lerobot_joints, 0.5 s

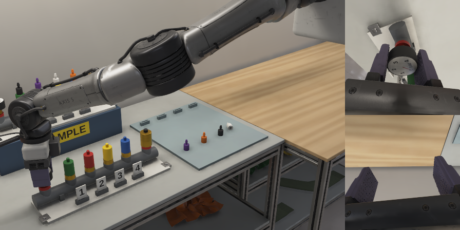R joints 72 52 -78 132 80 -96 78, 380 -203 1057, 0 0 -100, 0 100 0, 94. L joints 28 69 -45 55 84 -67 -151, 398 714 848, 0 -1 -100, 77 -64 1, 42. Torso joints 417. Base. Camera -408 1152 1428, 60 -67 -44, -75 -66 -1
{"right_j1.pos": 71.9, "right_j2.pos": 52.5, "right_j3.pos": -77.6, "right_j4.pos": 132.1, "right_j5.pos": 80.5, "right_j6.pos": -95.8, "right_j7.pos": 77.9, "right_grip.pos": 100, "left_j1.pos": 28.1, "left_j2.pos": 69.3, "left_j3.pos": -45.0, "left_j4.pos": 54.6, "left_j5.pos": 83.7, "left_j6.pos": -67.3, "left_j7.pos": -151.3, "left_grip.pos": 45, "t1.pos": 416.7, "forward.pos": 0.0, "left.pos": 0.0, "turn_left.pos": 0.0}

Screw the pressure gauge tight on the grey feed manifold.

{"right_j1.pos": 72.0, "right_j2.pos": 52.5, "right_j3.pos": -77.6, "right_j4.pos": 132.1, "right_j5.pos": 80.5, "right_j6.pos": -95.8, "right_j7.pos": 77.8, "right_grip.pos": 100, "left_j1.pos": 27.9, "left_j2.pos": 69.4, "left_j3.pos": -45.0, "left_j4.pos": 54.7, "left_j5.pos": 83.7, "left_j6.pos": -67.2, "left_j7.pos": -150.9, "left_grip.pos": 57, "t1.pos": 416.7, "forward.pos": 0.0, "left.pos": -0.1, "turn_left.pos": 0.0}
